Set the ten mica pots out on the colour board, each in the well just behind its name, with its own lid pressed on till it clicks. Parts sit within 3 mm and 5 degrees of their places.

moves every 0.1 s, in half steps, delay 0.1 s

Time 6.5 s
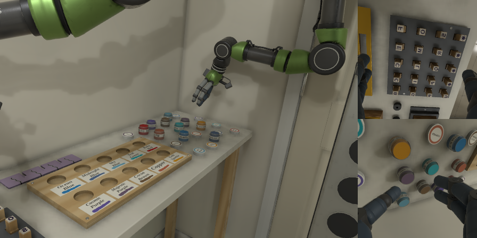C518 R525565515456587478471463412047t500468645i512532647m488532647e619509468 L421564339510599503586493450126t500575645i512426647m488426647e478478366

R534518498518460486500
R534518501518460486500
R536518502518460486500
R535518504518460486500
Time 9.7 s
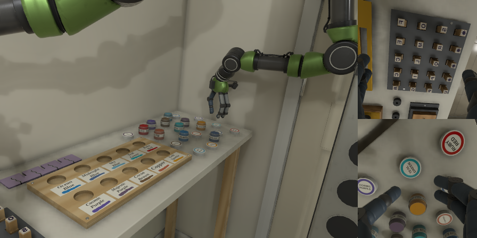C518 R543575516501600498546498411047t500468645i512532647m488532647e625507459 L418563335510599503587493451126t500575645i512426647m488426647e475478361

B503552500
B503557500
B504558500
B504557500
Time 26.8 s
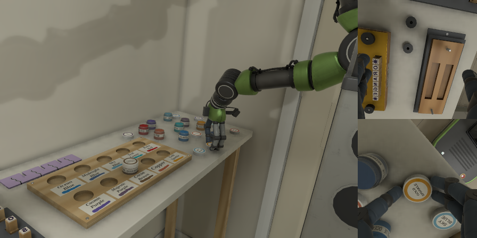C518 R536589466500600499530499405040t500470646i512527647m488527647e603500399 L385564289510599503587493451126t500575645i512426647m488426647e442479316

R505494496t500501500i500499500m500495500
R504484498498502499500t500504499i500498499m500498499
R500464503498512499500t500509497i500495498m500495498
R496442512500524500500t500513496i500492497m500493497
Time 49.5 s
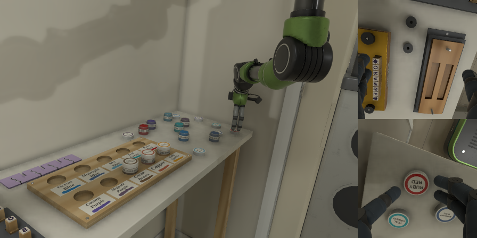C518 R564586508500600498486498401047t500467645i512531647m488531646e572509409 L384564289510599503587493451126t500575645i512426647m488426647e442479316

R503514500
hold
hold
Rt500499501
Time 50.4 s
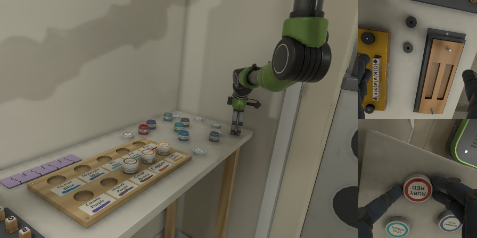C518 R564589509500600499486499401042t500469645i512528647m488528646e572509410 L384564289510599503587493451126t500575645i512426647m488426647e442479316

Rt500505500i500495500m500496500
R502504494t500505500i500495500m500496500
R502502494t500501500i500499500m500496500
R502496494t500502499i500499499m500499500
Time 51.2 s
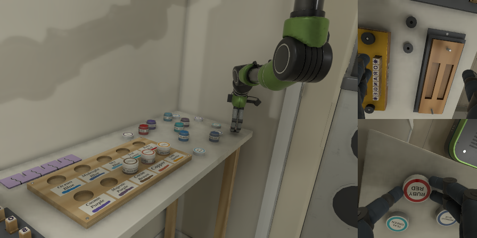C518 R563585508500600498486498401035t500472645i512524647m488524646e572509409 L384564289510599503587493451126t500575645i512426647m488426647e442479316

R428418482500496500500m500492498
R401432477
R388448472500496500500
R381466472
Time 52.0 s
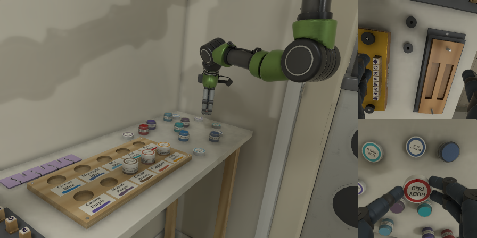C518 R529568499500600499490499400034t500473645i512524647m488524646e579509412 L384564289510599503587493451126t500575645i512426647m488426647e442479316

R373498468499496502500
R372498470
R372500470499496502500
R373500471
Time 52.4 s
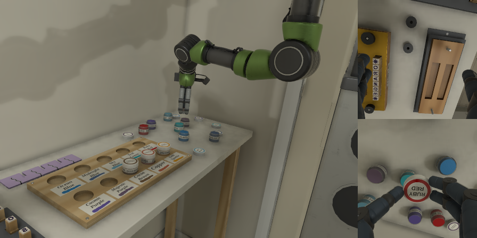C518 R509568495501600499492499400034t500473645i512524647m488524646e574510422 L384564289510599503587493451126t500575645i512426647m488426647e442479316

R375500470499496502500
R375498470
R379502470499496502500
R403510476
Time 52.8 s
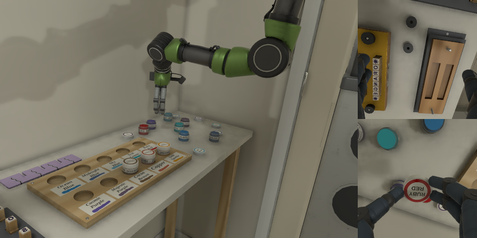C518 R487568489500600499494499400034t500473645i512524647m488524646e562510430 L384564289510599503587493451126t500575645i512426647m488426647e442479316

R434518485
R466516492
hold
hold
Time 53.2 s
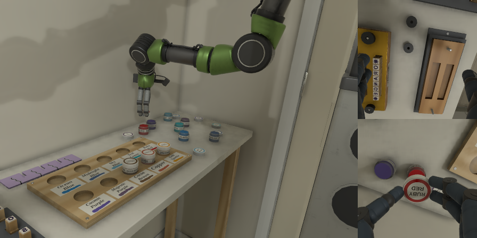C518 R473570486500600498495498400034t500473645i512524647m488524646e551508434 L384564289510599503587493451126t500575645i512426647m488426647e442479316

hold
hold
R503526502
R505550504
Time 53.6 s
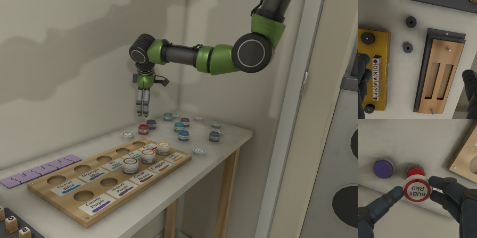C518 R473571485500600498495498400034t500473645i512524647m488524646e551508434 L384564289510599503587493451126t500575645i512426647m488426647e442479316

R505560504499500502500
R505554504
R504542501
R503532500
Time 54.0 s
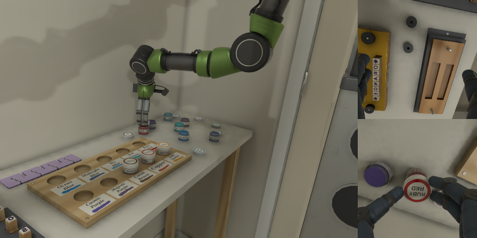C518 R473579486500600498495498400034t500473645i512524647m488524646e550508435 L384564289510599503587493451126t500575645i512426647m488426647e442479316

R503518500
hold
hold
hold
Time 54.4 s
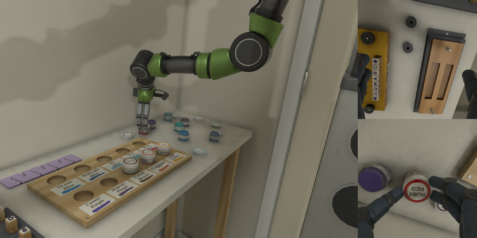C518 R473583486499600498495498400034t500473645i512524647m488524646e550507435 L385564289510599503587493451126t500575645i512426647m488426647e442479316

R502506501t500513496i500487496m500488496
R503508500t500526490i500477492m500478492
R503514500t500539480i500467485m500468485
R503518500t500539479i500466484m500467485
R503522500i500467485
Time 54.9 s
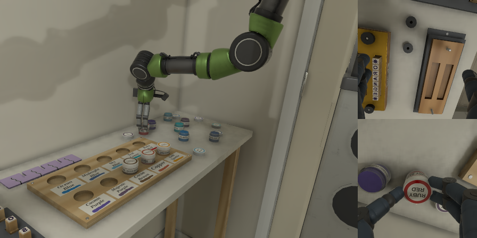C518 R473584486499600498495498400032t500474644i512523646m488523646e549507435 L385564289510599503587493451126t500575645i512426647m488426647e442479316

R503522500t500538480
R503522500m500469487
hold
hold
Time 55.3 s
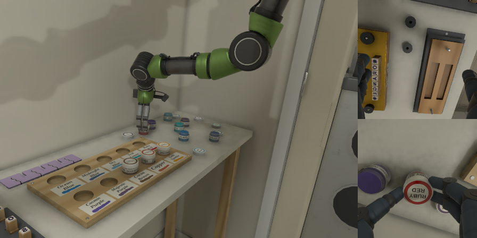C518 R473584486499600498495498400031t500475643i512523646m488523645e549507436 L385564289510599503587493451126t500575645i512426647m488426647e442479316

hold
R504508498t500534484i500471489m500472490
R504496498t500529488i500475491m500476492
R504476495t500526490i500477492m500478493
R503454487t500524491i500479493m500479493
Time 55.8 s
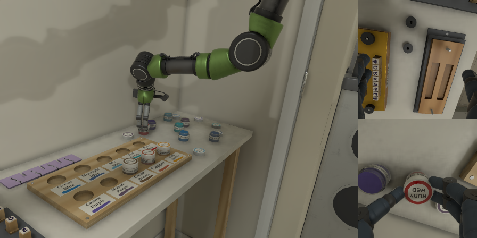C518 R473584486499600497495497400032t500475643i512524646m488524646e549507435 L384564289510599503587493451126t500575645i512426647m488426647e442479316

R503434460t500523492i500480493m500480493
R503430427t500522493m500481494
R506444396t500521493i500481494
R504464382501500498500t500521493i500482494m500482494
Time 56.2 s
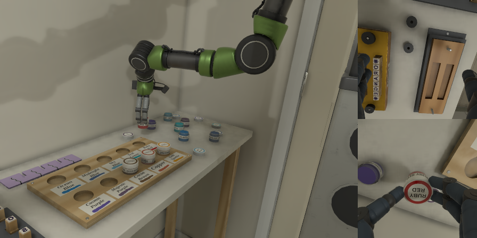C518 R473574478499600498495498400033t500474644i512524646m488524646e553508433 L384564289510599503587493451126t500575645i512426647m488426647e442479316

R504488377m500483494
R503506381t500520493
R501524410t500519494i500483495m500484495
R503536444
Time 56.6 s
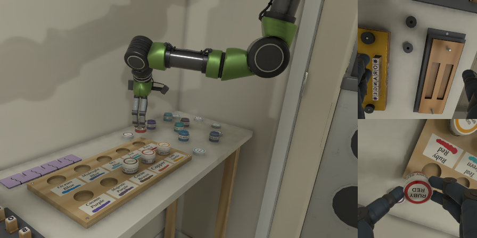C518 R473571460500600499495499400033t500474644i512524646m488524646e558509428 L384564289510599503587493451126t500575645i512426647m488426647e442479316

R504530475
hold
hold
hold
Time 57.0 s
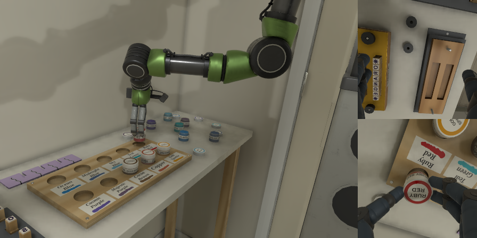C518 R473576453500600499495499400033t500474644i512524646m488524646e558509427 L384564289510599503587493451126t500575645i512426647m488426647e442479316

hold
R503510500499498502500
R501522498498500503500
R503532500
R502532501499500502500
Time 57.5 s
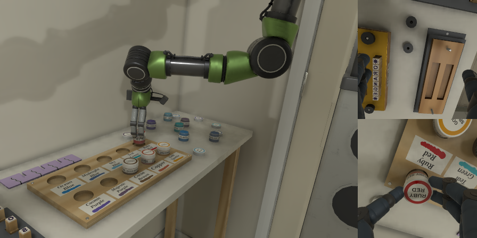C518 R473578452499600498496498400033t500474644i512524646m488524646e558509427 L384564289510599503587493451126t500575645i512426647m488426647e442479316

R502522501
hold
hold
hold
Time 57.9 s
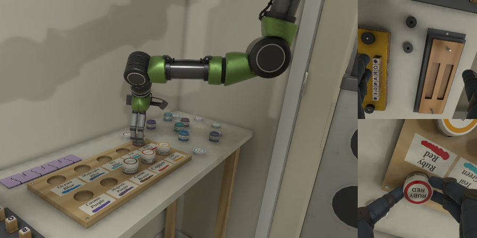C518 R473582452499600497496497400033t500474644i512524646m488524646e558509427 L384564289510599503587493451126t500575645i512426647m488426647e442479316

Rt500510497i500492498m500492498
R503500500t500501500i500500501m500499500
R503498500t500498500i500501500m500501500
R504494501t500498500i500503500m500503500
R506472502t500497500i500503499m500504500
R513450510t500497500i500503500
R537442534t500498500
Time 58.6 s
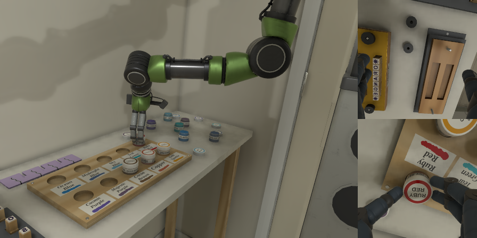C518 R473582452499600497496497400038t500471644i512526647m488527646e558509427 L384564289510599503587493451126t500575645i512426647m488426647e442479316

R569452561i500504500m500503500
R594470582t500499501
R603486592
R605496596t500499501
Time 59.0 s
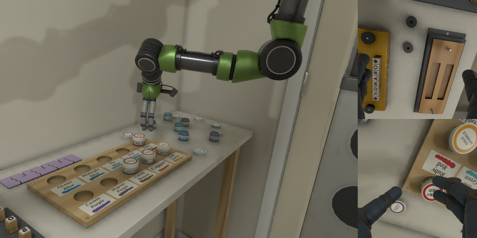C518 R482572461499600497496497400045t500469644i512530647m488530646e567510427 L384564289510599503587493451126t500575645i512426647m488426647e442479316

R605500596501500498500
R604500595
R604500595
R605500596
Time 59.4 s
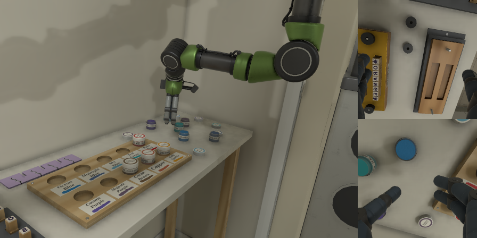C518 R500572477499600496496496400046t500468645i512531646m488531646e577510422 L385564289510599503587493451126t500575645i512426647m488426647e442479316

R608500595
R605498596503500500500
R605500596
R605500596
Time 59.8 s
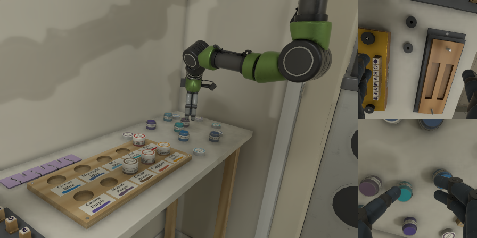C518 R518572494499600497496497400047t500468645i512531646m488531646e578509417 L384564289510599503587493451126t500575645i512426647m488426647e442479316

R605500596
R607500597
R602504593
R583512576
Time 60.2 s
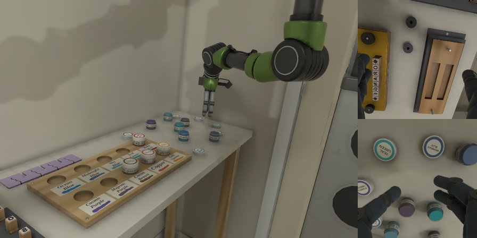C518 R535572510499600497496497400047t500468645i512531646m488531646e574510418 L384564289510599503587493451126t500575645i512426647m488426647e442479316

R560520553501500498500
R534518528
hold
hold
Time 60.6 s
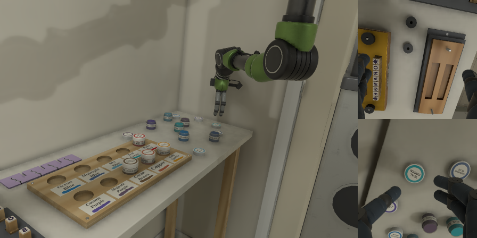C518 R546574521499600497496497400047t500468645i512531646m488531646e571510423 L384564289510599503587493451126t500575645i512426647m488426647e442479316

hold
hold
hold
R502532501501500498500
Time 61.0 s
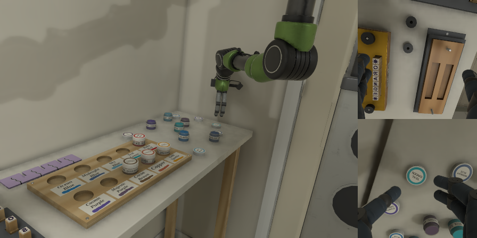C518 R547575521500600498496498400047t500468645i512531646m488531646e571510423 L384564289510599503587493451126t500575645i512426647m488426647e442479316

R502562501
R503578500
R503570500
R503550500502500501500
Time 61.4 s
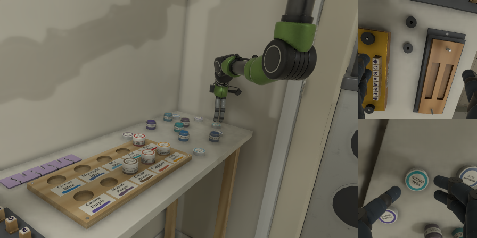C518 R547583521501600498496498400047t500468645i512531646m488531646e570510424 L384564289510599503587493451126t500575645i512426647m488426647e442479316

R503530500
R503514500
hold
Rt500499500
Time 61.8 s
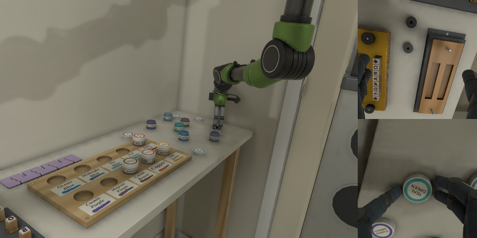C518 R547589522500600499496499400046t500468645i512531646m488531646e570510425 L384564289510599503587493451126t500575645i512426647m488426647e442479316

hold
hold
R503504500t500504500i500495500m500495500
R503506500
hold
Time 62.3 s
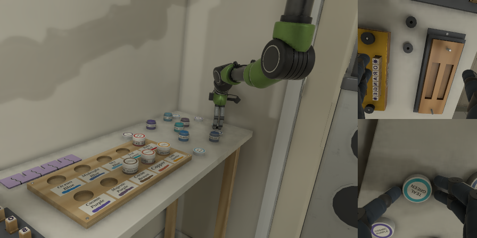C518 R547589521500600499496499400046t500468645i512531646m488531646e570510425 L384564289510599503587493451126t500575645i512426647m488426647e442479316

R503504500t500504500i500495500m500495500
Rt500504500
R502500497t500504500i500495500m500496500
R502494497t500499500i500499500m500495500
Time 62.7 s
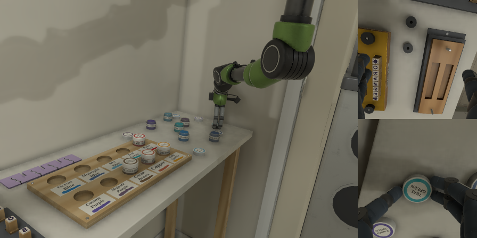C518 R547589522500600499496499400038t500471645i512526646m488525646e570510425 L384564289510599503587493451126t500575645i512426647m488426647e442479316

R502482497t500503500i500498500m500498500
R495456496t500507499i500496499m500496499
R486432492t500512497i500493498m500494498
R463418479i500492498m500493498
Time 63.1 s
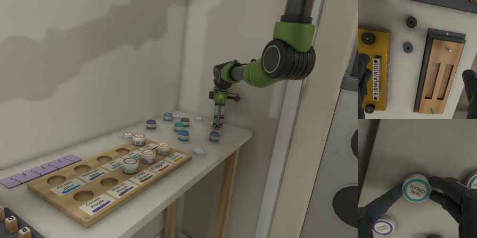C518 R547588521500600499496499400037t500470645i512525647m488524647e570510424 L384564289510599503587493451126t500575645i512426647m488426647e442479316

R440418467t500511497i500491498m500491498
R417430457m500490497
R405446450
R396466445
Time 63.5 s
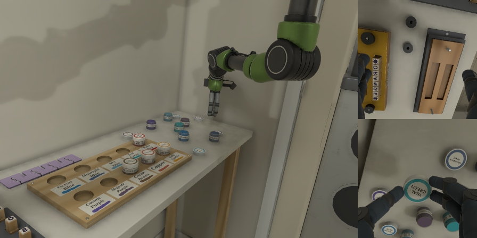C518 R538573517500600499496499400034t500473645i512524647m488524647e572510421 L385564289510599503587493451126t500575645i512426647m488426647e442479316

R393478443
R390488443
R394494444
R416508456
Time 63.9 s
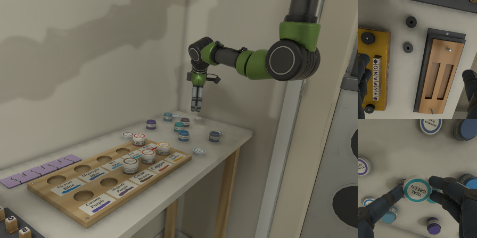C518 R519568507501600499496499400034t500473645i512524647m488524647e573510423 L384564289510599503587493451126t500575645i512426647m488426647e442479316

R443518469
R472520484
R489510494
hold
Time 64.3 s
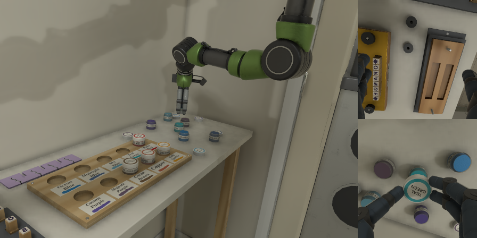C518 R507570500501600499496499400034t500473645i512524647m488524647e570510425 L384564289510599503587493451126t500575645i512426647m488426647e442479316

hold
hold
R502524501
R502548501
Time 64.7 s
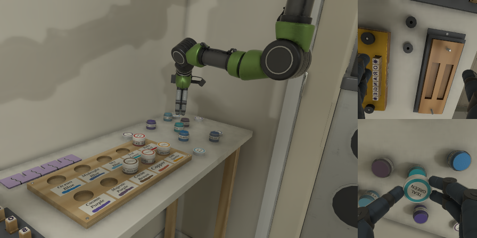C518 R506570500500600499496499400034t500473645i512524647m488524647e570510426 L385564289510599503587493451126t500575645i512426647m488426647e442479316

R503560500
R504556501
R504544501
R503532500
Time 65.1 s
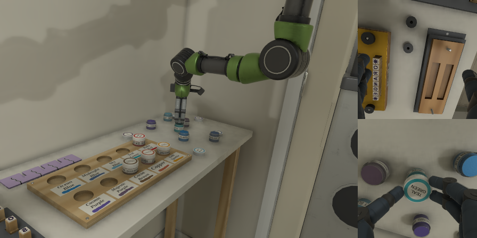C518 R506580500500600499496499400034t500473645i512524647m488524647e569510426 L384564289510599503587493451126t500575645i512426647m488426647e442479316

R503518500
hold
hold
hold
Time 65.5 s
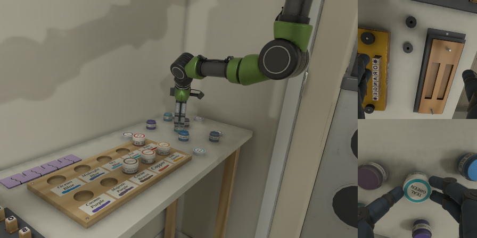C518 R506583500500600499496499400034t500473645i512524647m488524646e569510427 L385564289510599503587493451126t500575645i512426647m488426647e442479316

R502506501t500514496i500488496m500488496
R502508501t500527489i500477492m500478492
R503514500t500540479i500467485m500467485
R503518500t500540478i500467485m500467485
R503522500t500539479m500466485
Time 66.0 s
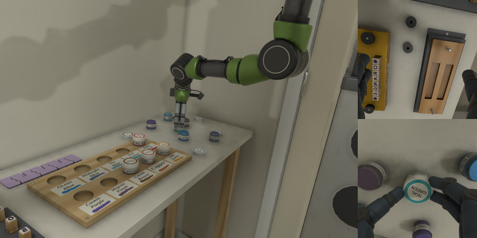C518 R506584500500600499496499400032t500475644i512523646m488523646e569510427 L385564289510599503587493451126t500575645i512426647m488426647e442479316

R503524500t500538480
Rt500538480m500467486
hold
hold
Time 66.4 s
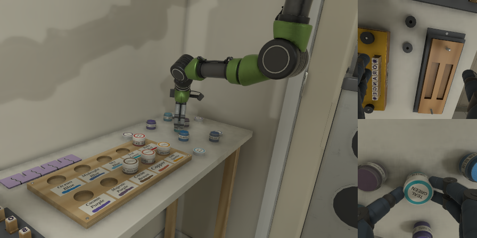C518 R506584500500600499496499400031t500475643i512523646m488524646e568510427 L385564289510599503587493451126t500575645i512426647m488426647e442479316

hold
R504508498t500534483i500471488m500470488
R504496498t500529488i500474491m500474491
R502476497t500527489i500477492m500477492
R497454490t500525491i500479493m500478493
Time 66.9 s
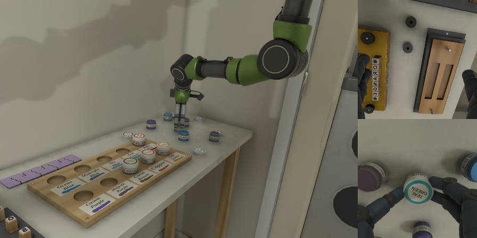C518 R506584500500600498496498400032t500475643i512524646m488524646e568510427 L384564289510599503587493451126t500575645i512426647m488426647e442479316

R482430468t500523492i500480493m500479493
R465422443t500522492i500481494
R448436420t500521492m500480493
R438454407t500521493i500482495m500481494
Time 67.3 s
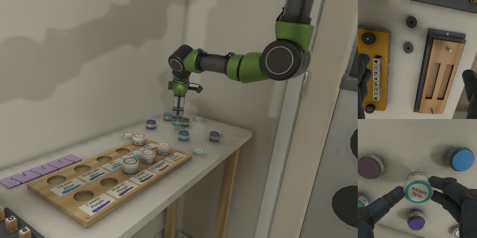C518 R503575496500600499496499400032t500475644i512524646m488524647e570510425 L384564289510599503587493451126t500575645i512426647m488426647e442479316

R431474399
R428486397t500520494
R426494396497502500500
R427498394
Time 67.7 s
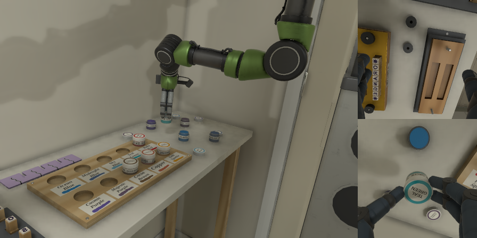C518 R492569479500600499496499400033t500474644i512524647m488524647e570510426 L384564289510599503587493451126t500575645i512426647m488426647e442479316

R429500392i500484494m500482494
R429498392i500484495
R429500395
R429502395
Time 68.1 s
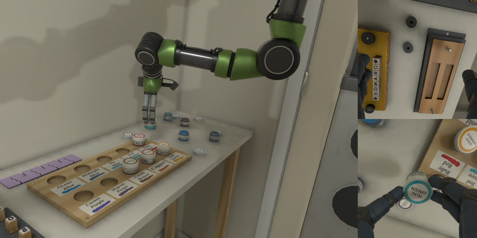C518 R481568463500600499495499400033t500474644i512523646m488524647e563510427 L384564289510599503587493451126t500575645i512426647m488426647e442479316

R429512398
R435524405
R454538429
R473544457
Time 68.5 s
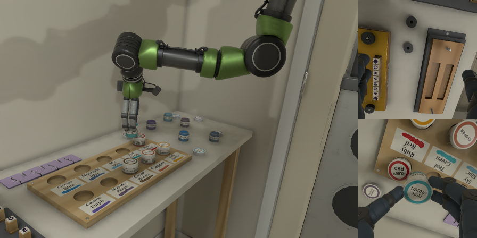C518 R467570443501600499495499400033t500474644i512523647m488524647e552508426 L384564289510599503587493451126t500575645i512426647m488426647e442479316

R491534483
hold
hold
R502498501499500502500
